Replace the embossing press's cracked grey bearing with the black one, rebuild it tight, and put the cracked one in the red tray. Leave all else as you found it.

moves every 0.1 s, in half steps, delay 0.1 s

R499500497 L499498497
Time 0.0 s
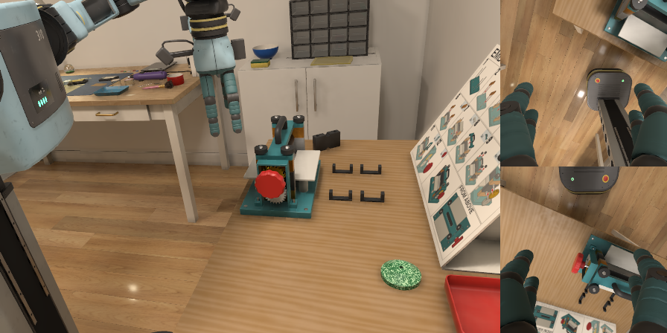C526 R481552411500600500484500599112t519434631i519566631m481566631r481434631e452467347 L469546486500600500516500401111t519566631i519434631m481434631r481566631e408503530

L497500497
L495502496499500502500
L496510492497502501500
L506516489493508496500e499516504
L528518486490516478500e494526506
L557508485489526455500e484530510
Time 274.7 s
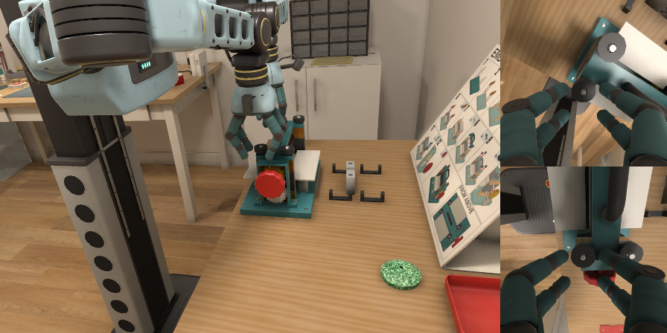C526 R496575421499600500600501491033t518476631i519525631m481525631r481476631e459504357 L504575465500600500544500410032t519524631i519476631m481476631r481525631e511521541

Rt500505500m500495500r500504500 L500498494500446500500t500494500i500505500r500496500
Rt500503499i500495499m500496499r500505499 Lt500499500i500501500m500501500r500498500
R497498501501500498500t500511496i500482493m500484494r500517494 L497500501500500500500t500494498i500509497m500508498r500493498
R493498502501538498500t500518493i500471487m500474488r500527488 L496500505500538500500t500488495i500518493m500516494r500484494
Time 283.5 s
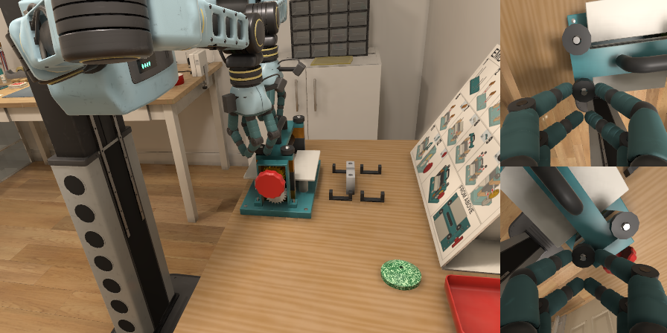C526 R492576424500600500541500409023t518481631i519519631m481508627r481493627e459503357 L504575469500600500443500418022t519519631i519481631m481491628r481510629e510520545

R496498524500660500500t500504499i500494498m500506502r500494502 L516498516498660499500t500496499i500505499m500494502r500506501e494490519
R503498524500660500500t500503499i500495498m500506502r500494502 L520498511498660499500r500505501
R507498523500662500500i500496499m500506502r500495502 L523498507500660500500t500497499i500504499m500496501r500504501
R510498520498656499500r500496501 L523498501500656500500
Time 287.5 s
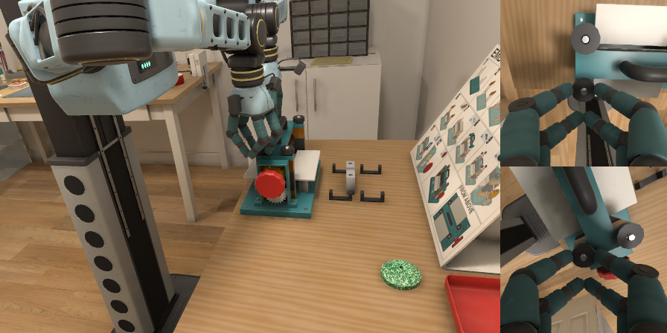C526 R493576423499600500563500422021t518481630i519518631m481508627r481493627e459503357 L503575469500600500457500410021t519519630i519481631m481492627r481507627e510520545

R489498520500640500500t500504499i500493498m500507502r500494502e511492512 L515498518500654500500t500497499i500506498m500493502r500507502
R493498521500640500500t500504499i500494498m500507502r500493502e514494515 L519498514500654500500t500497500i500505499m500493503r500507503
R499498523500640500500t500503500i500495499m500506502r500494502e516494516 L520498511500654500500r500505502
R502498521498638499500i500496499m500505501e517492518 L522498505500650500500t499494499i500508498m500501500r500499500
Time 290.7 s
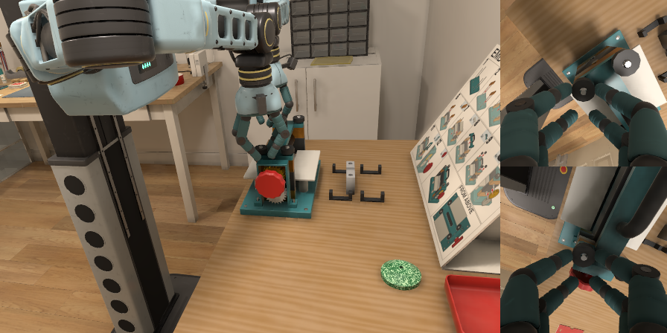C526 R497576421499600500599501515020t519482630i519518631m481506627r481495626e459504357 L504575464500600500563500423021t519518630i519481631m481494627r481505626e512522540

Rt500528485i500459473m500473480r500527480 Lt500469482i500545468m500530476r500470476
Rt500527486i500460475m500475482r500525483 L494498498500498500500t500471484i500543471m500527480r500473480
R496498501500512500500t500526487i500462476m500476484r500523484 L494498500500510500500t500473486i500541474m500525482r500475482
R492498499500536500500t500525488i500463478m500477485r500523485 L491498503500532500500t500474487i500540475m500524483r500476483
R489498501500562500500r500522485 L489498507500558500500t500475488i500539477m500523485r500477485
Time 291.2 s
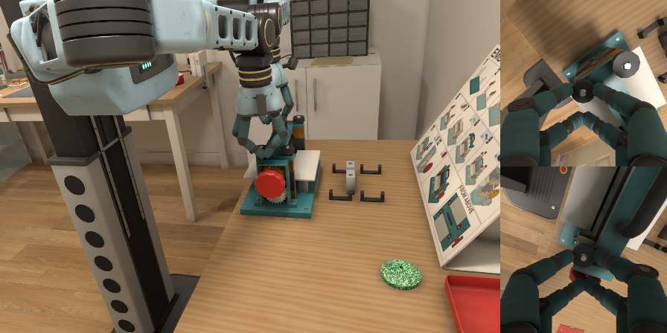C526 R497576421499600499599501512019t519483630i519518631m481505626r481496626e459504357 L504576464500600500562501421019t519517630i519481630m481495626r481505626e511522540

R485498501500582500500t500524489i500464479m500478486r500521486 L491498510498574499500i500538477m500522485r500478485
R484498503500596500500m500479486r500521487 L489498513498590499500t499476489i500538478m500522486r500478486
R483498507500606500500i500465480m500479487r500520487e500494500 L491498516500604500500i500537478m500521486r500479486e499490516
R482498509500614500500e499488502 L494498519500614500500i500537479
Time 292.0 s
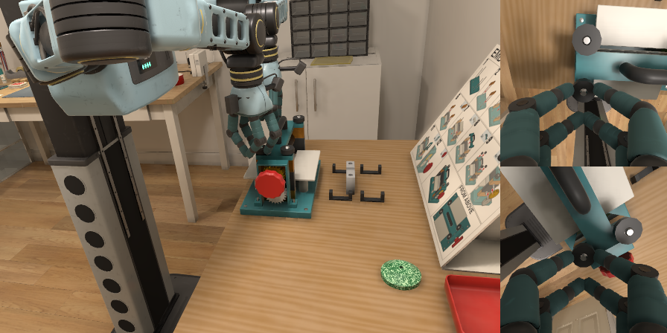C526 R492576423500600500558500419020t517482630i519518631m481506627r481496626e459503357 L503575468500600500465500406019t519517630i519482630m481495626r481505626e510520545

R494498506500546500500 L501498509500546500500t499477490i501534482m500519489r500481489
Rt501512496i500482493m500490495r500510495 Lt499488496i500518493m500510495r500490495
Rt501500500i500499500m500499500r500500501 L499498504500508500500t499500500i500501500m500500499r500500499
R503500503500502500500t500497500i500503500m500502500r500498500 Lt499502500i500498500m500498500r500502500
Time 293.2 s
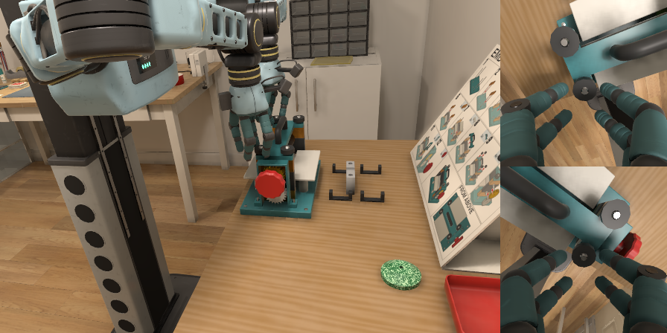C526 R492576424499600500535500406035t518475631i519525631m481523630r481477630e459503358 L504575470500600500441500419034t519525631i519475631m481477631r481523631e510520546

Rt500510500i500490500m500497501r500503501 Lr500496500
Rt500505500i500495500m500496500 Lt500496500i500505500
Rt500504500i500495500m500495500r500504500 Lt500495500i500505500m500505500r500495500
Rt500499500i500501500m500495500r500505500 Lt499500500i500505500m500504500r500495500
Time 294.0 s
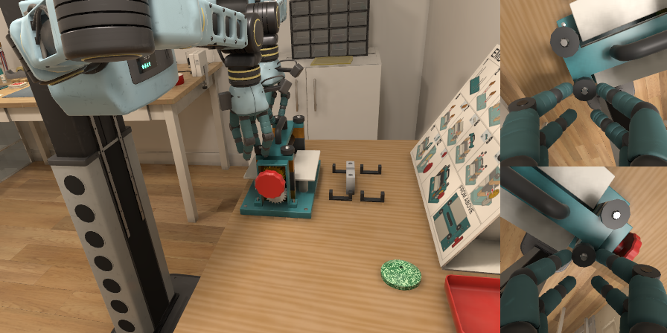C526 R492576424499600500535500406022t519481631i519520631m481511629r481489629e459503357 L504575470500600500442500419022t519520631i519482631m481491628r481510628e510520546

R497498503500526500500t500529484i500458472m500474481r500526481 L501498503500528500500t500473486i500539475m500525482r500474482
R498498508500552500500t500528486i500460475m500476484r500524484 L504498508500552500500i500539476r500475483
R496498511498572499500t500527487i500461476m500477485r500523485 L506498508498572499500t500474487i500538476m500524484r500476484
R498498512498580499500t500526488i500462477m500478486r500522486 L505498510500580500500t499474488i500538477m500523484
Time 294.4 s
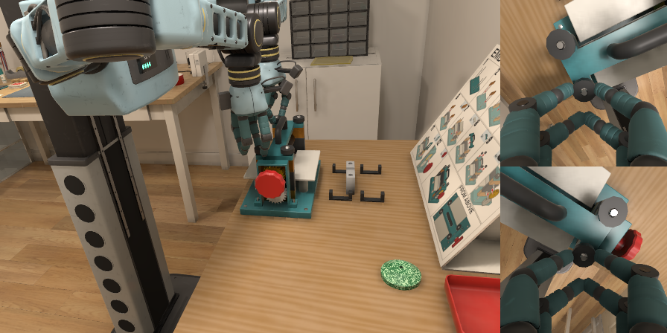C526 R492576425499600500520500402020t519482630i519518631m481505626r481495626e460503358 L505575470500600500429500429019t519518630i519483631m481496626r481506626e510520546

R498498512498574499500t500525488i500463478m500479486e510492509 L505498510500576500500t499475488i500536478m500523485r500477485
R499498510501564498500t501524489i500465480m500480487r500521487e506492508 L503498509500564500500t498476489i500535479m500522485r500477486
R498498506501544498500i500466481m500481488r500520488 L501498511500542500500t498477489i500534480m500521486r500478486
R499498504t501518493i500473488m500486492r500515492 Lt499482493i500527487m500516491r500483491
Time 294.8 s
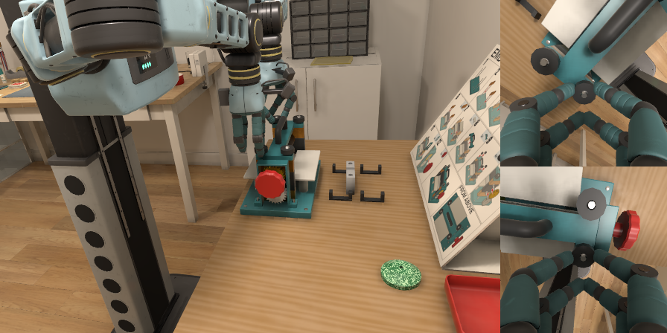C526 R492576426499600500482500402019t517482630i519518631m481505626r481495626e461501359 L506575470500600500408500461019t520518630i519483631m481496626r481506626e509520547

Rt501506498i500490497m500495498r500505498 L498498506t500494498i500510497m500506497r500494497
R499498502500504500500t500499500i500501500m500501500r500499500 Lt501501500i500499500m500499500r500501500
Rt501497500i500503500m500503500r500497500 Lt500503500i500497500m500497500r500503500
R497498501500502500500t501496500i500505500m500505500r500495500 Lt500504500i500496500m500495500r500505500
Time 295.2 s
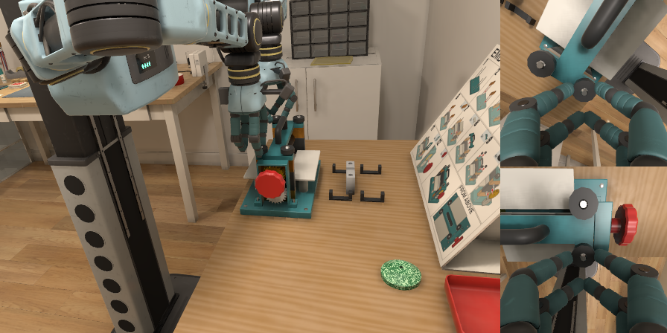C526 R492576427500600500476500403023t517480631i519520631m481507627r481493627e461501360 L506575471500600500406500467022t521520630i519481631m481494627r481508627e509520547

Rt501493500i500506499m500512502r500488502 Lt499507500i500494499m500487502r500511502
Rt501494500m500514503r500486503 Lt498506500i500495500m500485503r500513503
Rt501498501i500502500m500513504r500488504 Lt498502500m500487503r500512503
Rt501501500r500492502 Lm500491502r500508502
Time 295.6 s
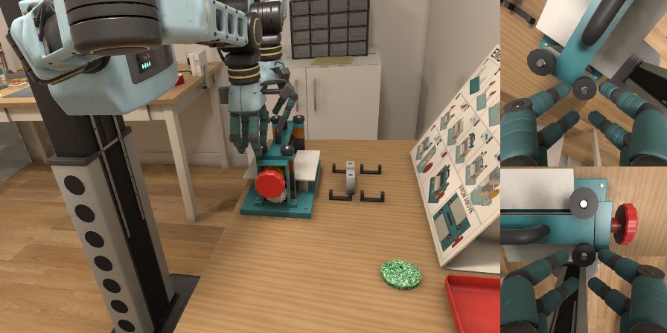C526 R492575427500600500475500403036t518474631i519525631m481518629r481482629e461501359 L506575471500600500406500467034t519526630i519476631m481483629r481518629e509520547

Rm500505501r500495501 Lt500498501m500495502r500505502
Rm500503501r500497501 Lm500497501r500503501
R498490499 L498486499m500498501
R498474499 L498464499
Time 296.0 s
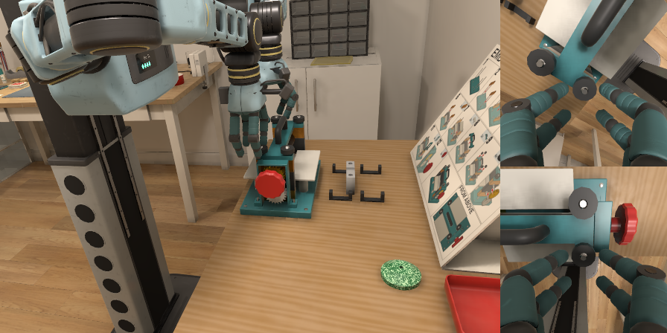C526 R492575427500600500475500403034t519475631i519525631m481524631r481476631e461501359 L506575471500600500406500467033t519525631i519475631m481476631r481524631e509520547

R508448502503492499500t500502500i500495499m500495499r500504499 L502442513500490500500t500512500i500488500m500487500r500512500
R525420506509478497500t500511497i500482494m500482494r500517494 L511430537500470500500t500514500i500486500m500485500r500515500
R555418511520452492500t500504499i500492498m500492498r500508498e490488497 L522430564500448500500m500487500e472466560
R587438515530424486500t500512496i500481493m500481493r500519493 L531436586500430500500
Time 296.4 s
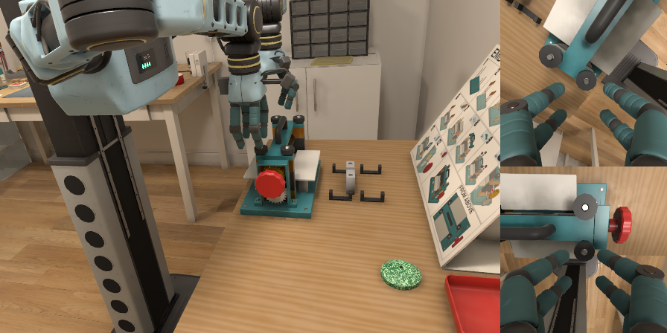C526 R494567427500600503482503402020t519481630i519517629m481516629r481483629e459499359 L507567474500600500409500459053t519535631i519466631m481466631r481534631e508516552

R612470519537402476500t500496502i500508503m500508503r500492503 L536442598500418500500
R626498519542392467500i500509503r500491503 L540448603502412501500
R632514519543390459500 L539452603502412501500
R632522519541392450500 L536456598502416501500
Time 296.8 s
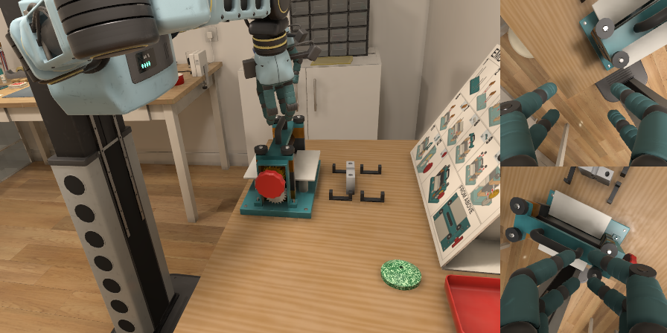C526 R511562431505597524534521408022t519480631i519518630m481518630r481482630e461506358 L513557489500600499435500424061t519538631i519461631m481461631r481539631e499512566

R632530519540394441500 L529460585502426501500
R631540519538398434500 L522470568502442501500
R618564517533410435500 L516478547502460501500
R601592513527428441500
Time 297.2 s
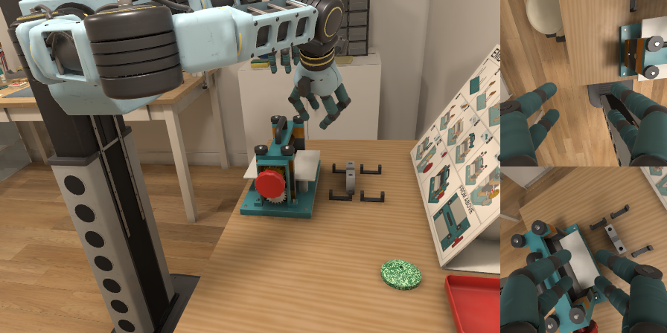C526 R533566435510586549584520449027t519478631i519522631m481521631r481478631e466519363 L518552502500600499468499405061t519538631i519461631m481461631r481539631e492512573

R573616509519450454500
R542630505512470470500
R518624502505486483500e505566531
R504604501e501550523
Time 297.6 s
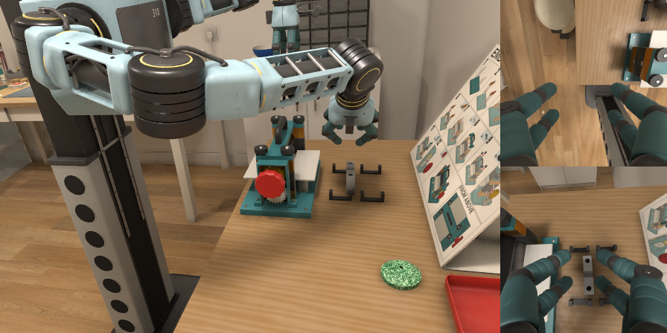C526 R545583437513578562597503476027t519478631i519522631m481522631r481478631e469532369 L519551504500600500474500403061t519538631i519461631m481461631r481539631e491511574

R498572499e500530515
R496542499
hold
hold
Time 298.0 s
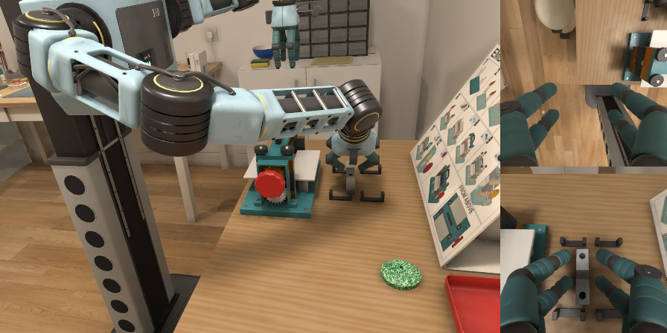C526 R545595437514577562597501478027t519478631i519522631m481522631r481478631e469536371 L519551504500600500474500403061t519538631i519461631m481461631r481539631e491511574

hold
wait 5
R499500497
hold
hold
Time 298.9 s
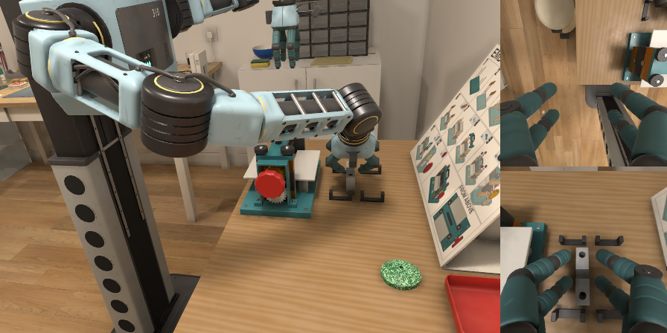C526 R545595437514577562597501477027t519478631i519522631m481522631r481478631e469536371 L519551504500600500474500403061t519538631i519461631m481461631r481539631e491511574

hold
R494506500501500498500
R492516499
R492532499
R494544498
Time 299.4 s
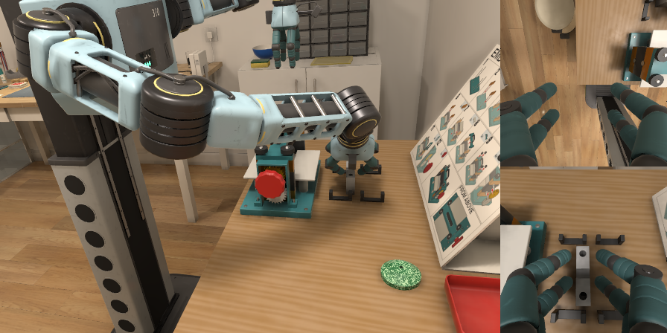C526 R545597437515577562597500477027t519478631i519522631m481522631r481478631e469537371 L519551504500600500474500403061t519538631i519461631m481461631r481539631e491511574

R496544499
R497536501t500505500i500496500m500495500r500504500
R498520499
Rt500505500i500496500m500495500r500504500
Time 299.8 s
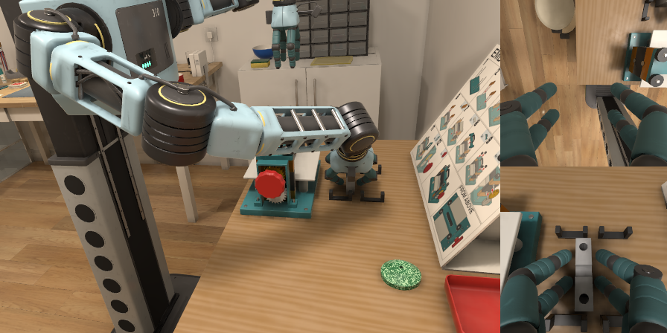C526 R544604437514577563597500477022t519482631i519520631m481519631r481480631e469540373 L519551504500600500474500403061t519538631i519461631m481461631r481539631e491511574

Rt500505500i500496500m500495500r500504500
Ri500496500m500496500r500504500
Ri500496500r500504500
Rt500506497i500492497m500491496r500508497
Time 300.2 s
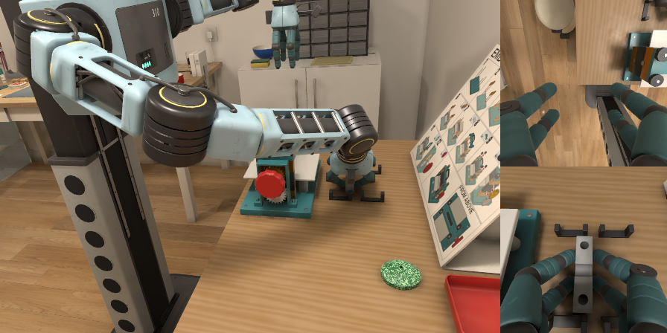C526 R544604437515577562597500477016t519485631i519517631m481516632r481484631e469540373 L519551504500600500474500403061t519538631i519461631m481461631r481539631e491511574

Rt500517491i500475487m500474486r500525487
Rt500525486i500464477m500463476r500536477
Rt500522488i500467480m500466479r500533480
R498498499501498498500t500522488i500466479m500465478r500533480
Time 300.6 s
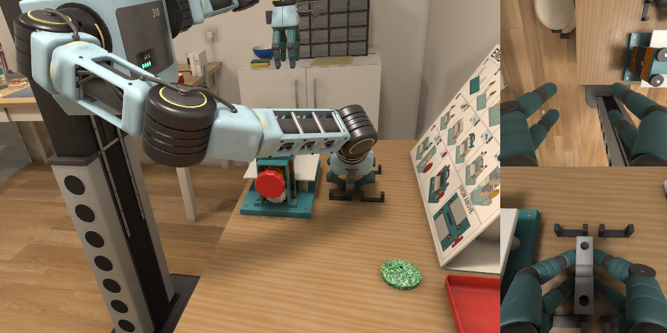C526 R545604437515577562597500477011t519487630i519515630m481514630r481486630e469540373 L519551504500600500474500403061t519538631i519461631m481461631r481539631e491511574

Rt500523488i500465478m500465477r500533479
R498496499m500464477r500534479
R498486499502500501500
R497472495499502502500
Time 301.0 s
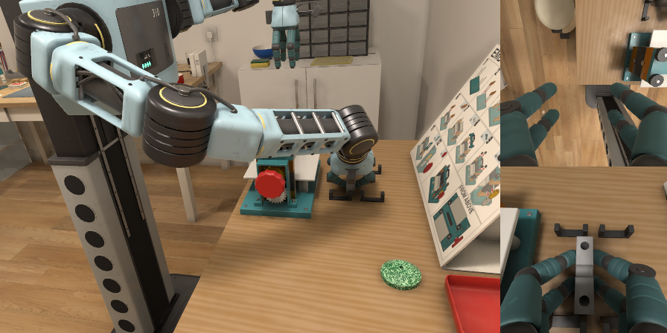C526 R545604437514577563598500478011t519487630i519515630m481514630r481486630e469540373 L519551504500600500474500403061t519538631i519461631m481461631r481539631e491511574

R504452474497512503500
R511434447492524506500
R519428416489538509500
R525428395486548512500 L497500497
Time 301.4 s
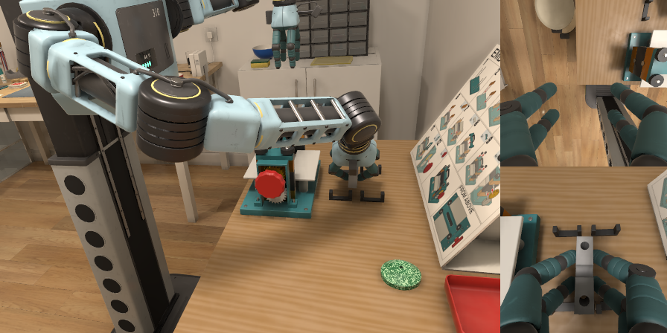C526 R546595430519579558595501468011t519487630i519515630m481514630r481486630e467535368 L519551504500600500474500403061t519538631i519461631m481461631r481539631e491511574

R528432381484552512500
R529434377486556510500
R529436375487558508500
R529438375488560505500e482450471
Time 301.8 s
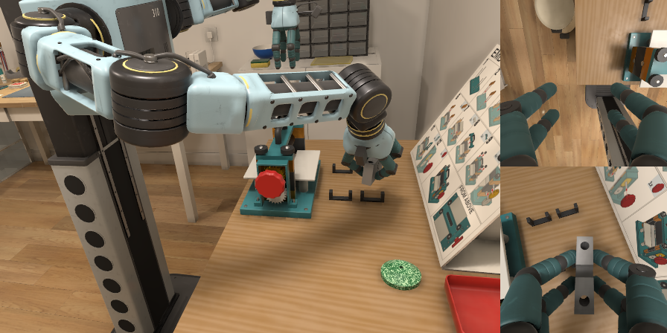C526 R552585411529585545581503441011t519487630i519515630m481514630r481486630e464526361 L519551504500600500474500403061t519538631i519461631m481461631r481539631e491512574

R531438376491560503500e479450474
R532438374492560499500 L497498501e501494498
R532438374492560498500t500522489m500465477r500533479
R529436375496560494500
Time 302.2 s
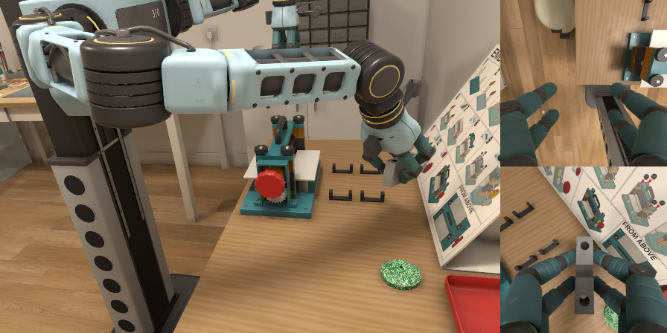C526 R557575390541587529557501418011t519487630i519515630m481514630r481486630e460518357 L519551504500600500474500403061t519538631i519461631m481461631r481539631e491511574

R529438375496560492500
R529438375499560489500
R529440375500558487500
R531440376500558485500
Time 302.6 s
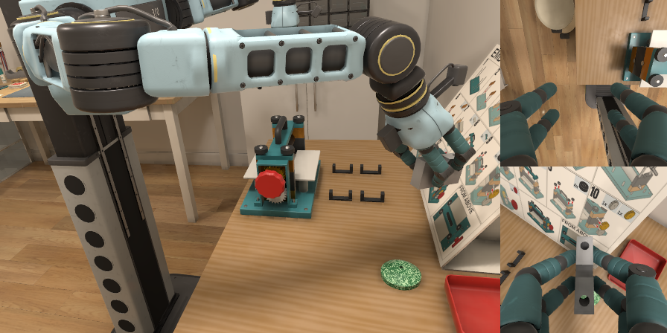C526 R563566370551585513527498404011t519487630i519515630m481514630r481486630e458514355 L519551504500600500474500403061t519538631i519461631m481461631r481539631e491511574

R532452374502558482500
R531472376504558480500
R525522395504548480500
R519570420503536484500
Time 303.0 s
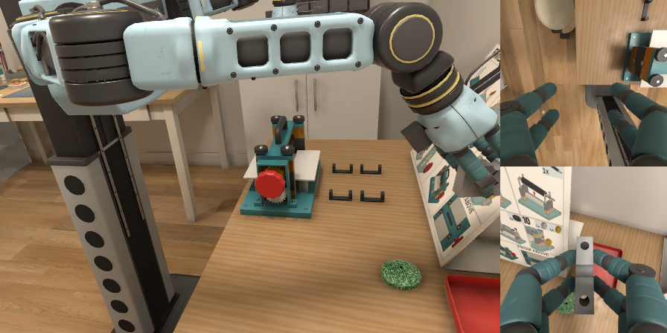C526 R568561350561579497496499400011t519487630i519515630m481514630r481486630e458513355 L519551504500600500474500403061t519538631i519461631m481461631r481539631e491511574

R511604453501522490500
R503618478
R498622493
R497618501
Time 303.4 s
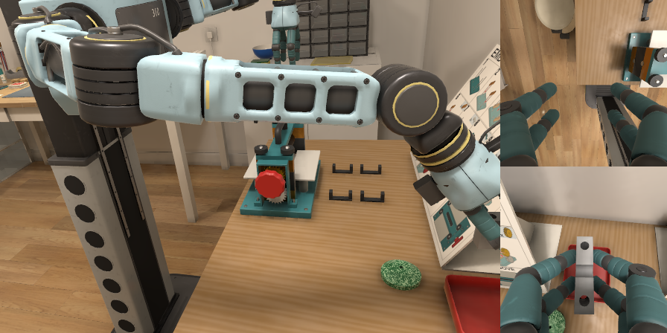C526 R570578343563577492487501401011t519487630i519515630m481514630r481486630e460521356 L519551504500600500474500403061t519538631i519461631m481461631r481539631e491511574

R497602503
R497582503
R496552505
R497526503
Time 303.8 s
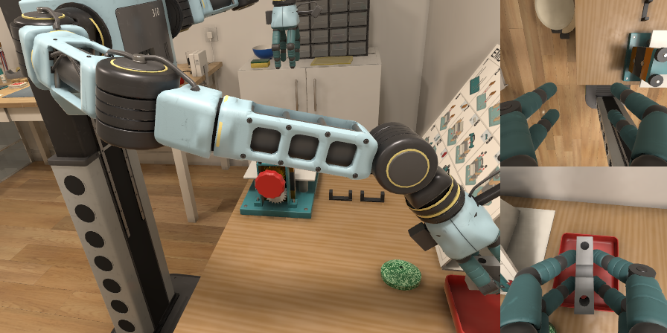C526 R570592343564577492487501401011t519487630i519515630m481514630r481486630e462528360 L519551504500600500474500403061t519538631i519461631m481461631r481539631e491511574

hold
hold
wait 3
R495498503
R494498504
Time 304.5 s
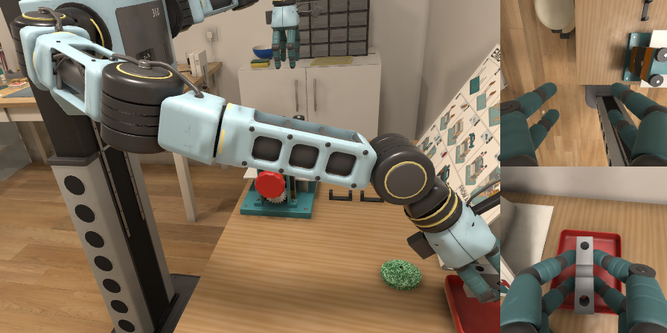C526 R570594343564577492487500401011t519487630i519515630m481514630r481486630e462529360 L519551504500600500474500403061t519538631i519461631m481461631r481539631e491511574

hold
hold
hold
R497516497
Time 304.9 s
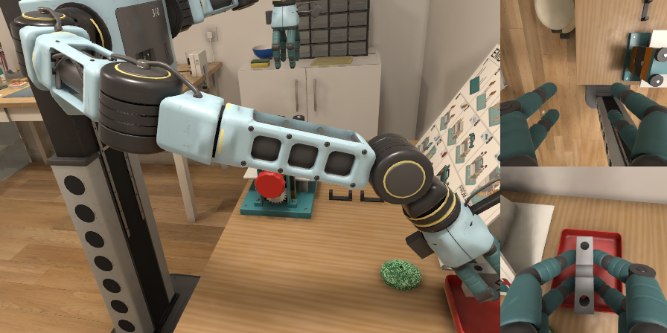C526 R570594344564577492487500401011t519487630i519515630m481514630r481486630e462529360 L519551504500600500474500403061t519538631i519461631m481461631r481539631e491511574

R496534492498498499500
R496546492
R497546495
R498538499
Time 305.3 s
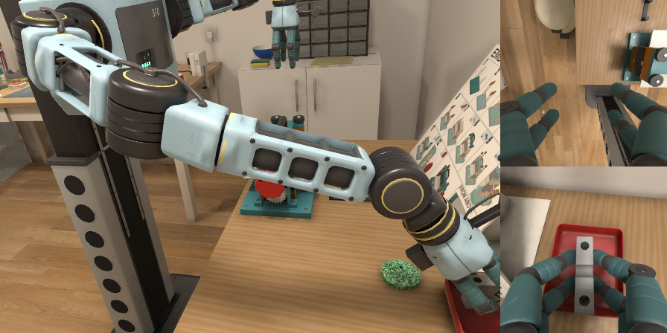C526 R570600343564577492488500401011t519487630i519515630m481514630r481486630e463533362 L519551504500600500474500403061t519538631i519461631m481461631r481539631e491511574

R497526501t500516493i500472485m500472485r500526486
Rt500506498i500490496m500490496r500509496
R496504501t500499500i500501500m500501500r500499500
Rt500497500i500503500m500503500r500497500
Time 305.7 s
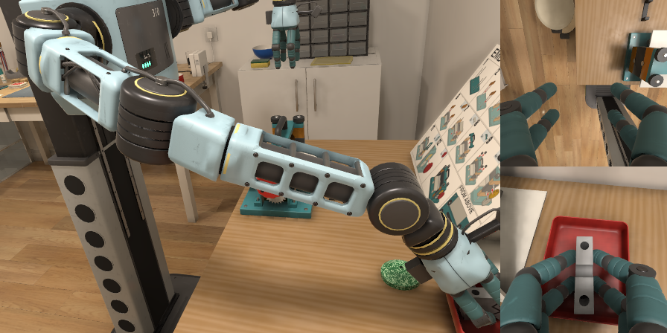C526 R570603342564577492488500401014t519486630i519516630m481515631r481485630e464535364 L519551504500600500474500403061t519538631i519461631m481461631r481539631e491511574

Rt500495500i500505500m500505500r500495500
Rt500491500i500508500m500509500r500492500
Ri500506500
Rt500495501r500495501
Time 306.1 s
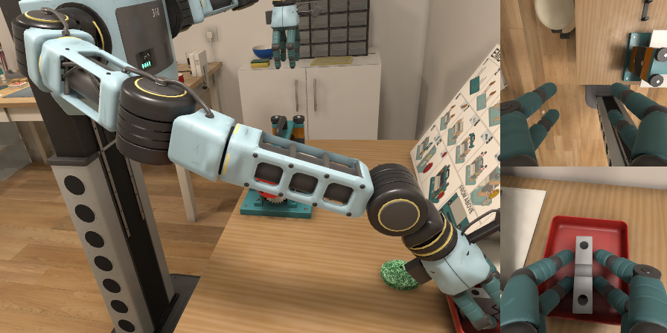C526 R570603342564577492488500401029t519478630i519523631m481522631r481478630e464535364 L519551504500600500474500403061t519538631i519461631m481461631r481539631e491511574

hold
hold
R497482501
R497464501
R497440501m500499500
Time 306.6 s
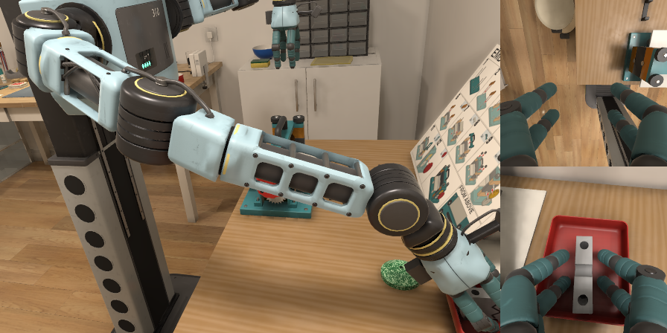C526 R570602342564577492488499401031t519476631i519524631m481525631r481476631e464534363 L519551504500600500474500403061t519538631i519461631m481461631r481539631e491511574

R492422504t500494500i500506500m500505500r500494500
R475412513501498504500t500485500i500515501m500514500r500485500
R451408522501498509500m500514500r500486500
R427412531503500516500
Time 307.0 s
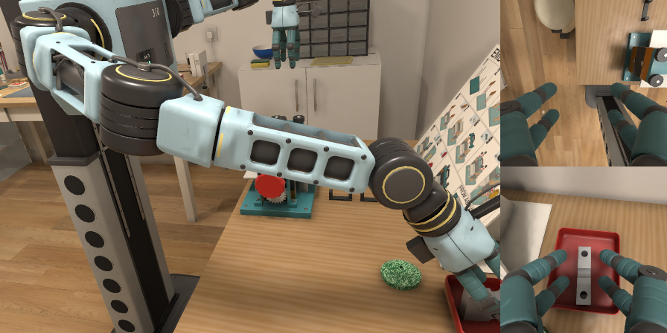C526 R568591343563577492488499401048t519468631i519531631m481531631r481468631e459526356 L519551504500600500474500403061t519538631i519461631m481461631r481539631e491511574

R410418538505500518500i500505500e434436445
R401424542503500522500
R397428545503500522500
R397430545503500524500
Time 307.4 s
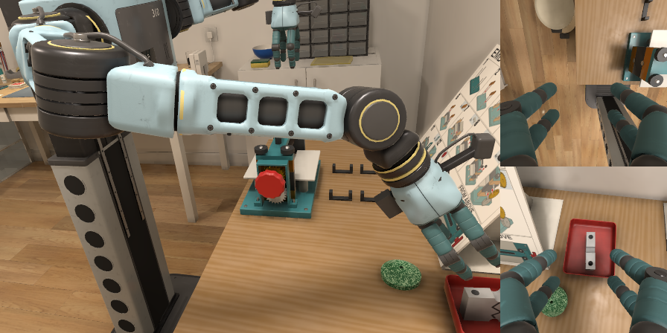C526 R555578349556582493488499401061t519462631i519539631m481538631r481462631e447516348 L519551504500600500474500403061t519538631i519461631m481461631r481539631e491511574

R397430545503500524500
R397430545505498525500
R397432545505498525500
R400434544505500523500
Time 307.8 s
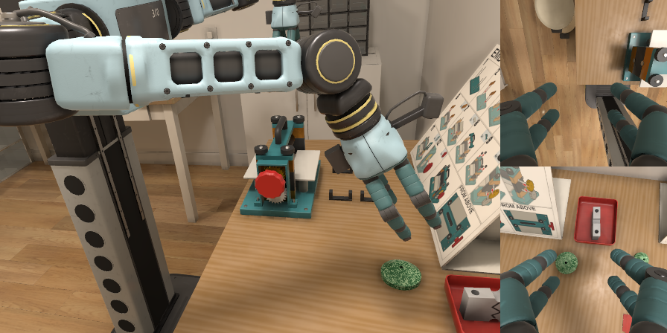C526 R539567356546588494488499401061t519461631i519539631m481538631r481461631e437511344 L519551504500600500474500403061t519538631i519461631m481461631r481539631e491511574

R408438540503500522500
R424448533503500518500
R443460526501500515500
R465476516
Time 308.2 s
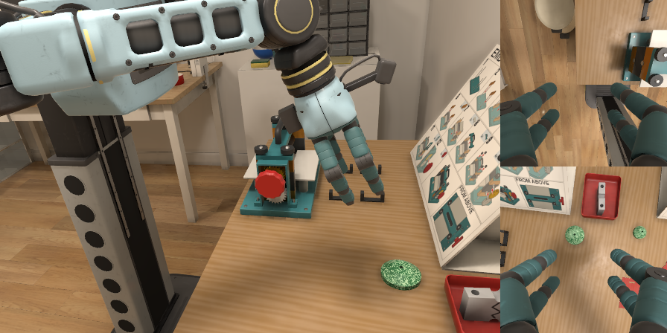C526 R525558362537593495488500401061t519461631i519539631m481538631r481461631e431509342 L519551504500600500474500403061t519538631i519461631m481461631r481539631e491511574

hold
hold
hold
hold
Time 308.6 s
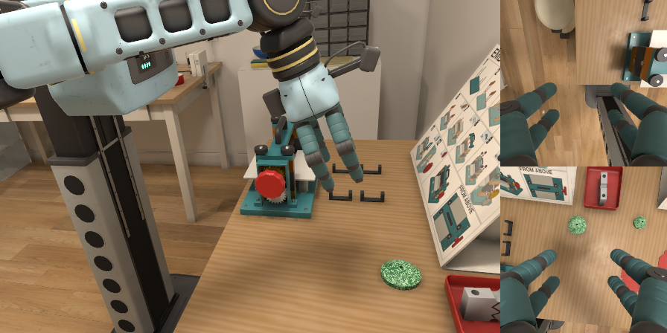C526 R522556363534594495488499401061t519461631i519539631m481538631r481461631e430509342 L519551504500600500474500403061t519538631i519461631m481461631r481539631e491511574

hold
hold
hold
hold
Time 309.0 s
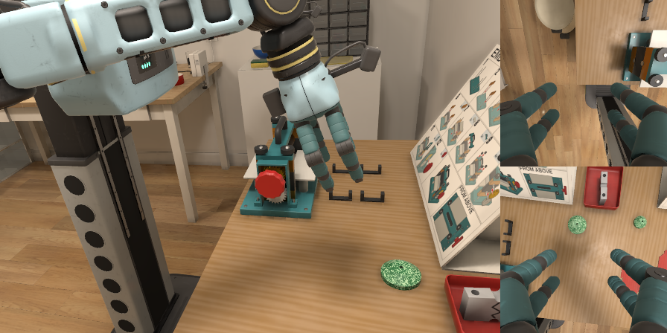C526 R522556363534594495488500401061t519461631i519539631m481538631r481461631e430509342 L519551504500600500474500403061t519538631i519461631m481461631r481539631e491511574

hold
hold
hold
